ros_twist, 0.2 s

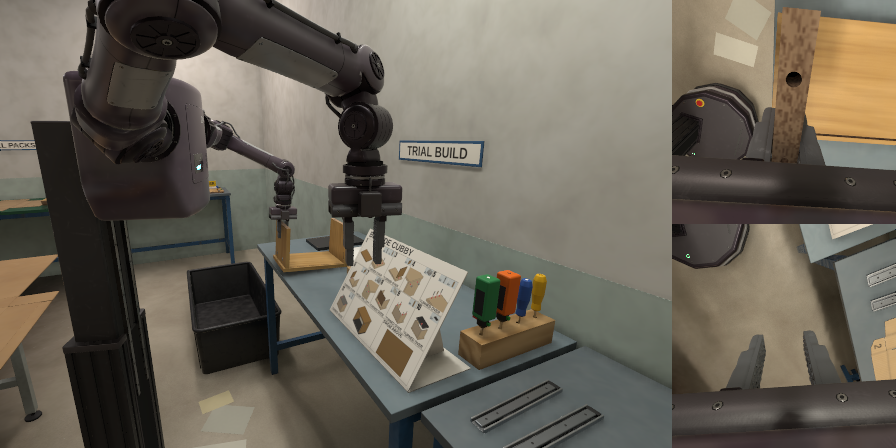R 445 -290 365, 0 0 -100, 100 -1 0, 36. L 312 617 153, -7 -1 -100, 97 24 -7, 16. Base. Camera 314 -816 556, 15 96 -24, 99 -16 0

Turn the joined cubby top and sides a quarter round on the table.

right_twist: {linear: {x: -0.001, y: -0.002, z: 0.000}, angular: {x: 0.00, y: 0.00, z: 0.00}}
right_gripper: {position: 0.036}
left_twist: {linear: {x: -0.004, y: -0.007, z: 0.031}, angular: {x: 0.00, y: 0.00, z: 0.00}}
left_gripper: {position: 0.000}
cmd_vel: {linear: {x: 0.000, y: 0.000}, angular: {z: 0.00}}
